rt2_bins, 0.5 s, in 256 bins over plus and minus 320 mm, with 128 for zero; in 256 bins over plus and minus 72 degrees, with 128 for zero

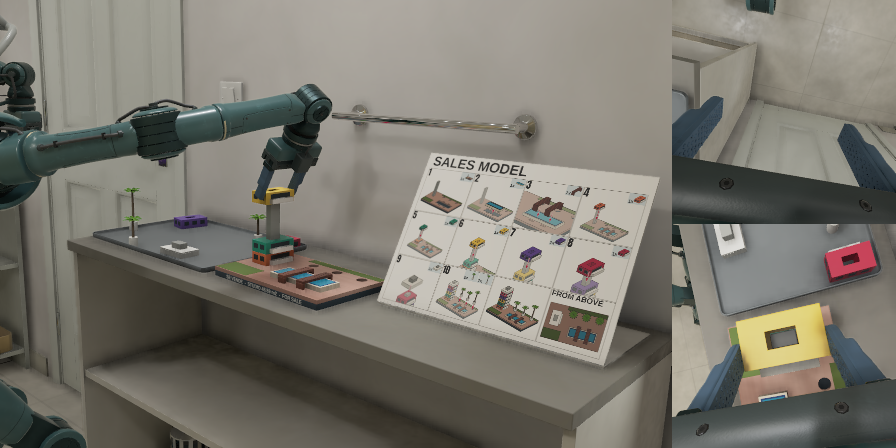R 519 -463 975, 2 50 -87, 100 -5 0, 75. L 324 262 985, 0 0 -100, 0 100 0, 110. Base. Camera -482 -1540 1216, 72 66 -21, 68 -74 2

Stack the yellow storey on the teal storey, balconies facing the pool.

0 128 128 113 128 128 128 103 128 128 128 128 128 128 0 128 128 128
